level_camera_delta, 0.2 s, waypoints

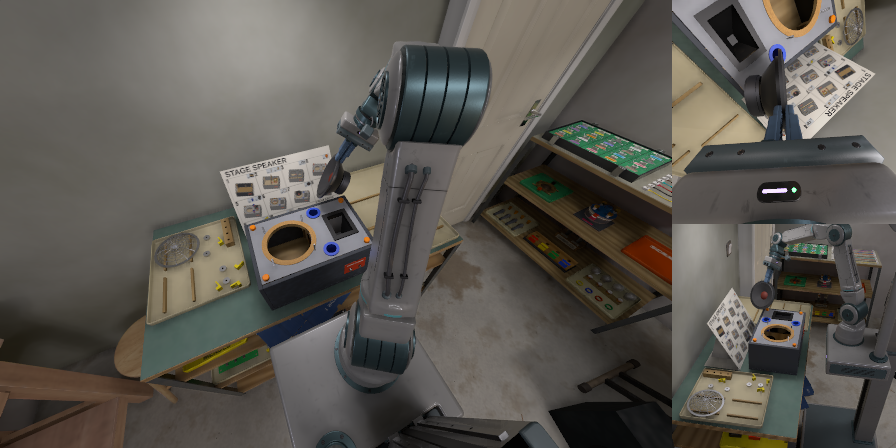R 14 400 598, -49 87 2, -87 -49 4, 5. Base. Camera 1599, 0 77 64, 100 0 0

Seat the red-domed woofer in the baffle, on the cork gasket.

R461494458500490501501 B500500500
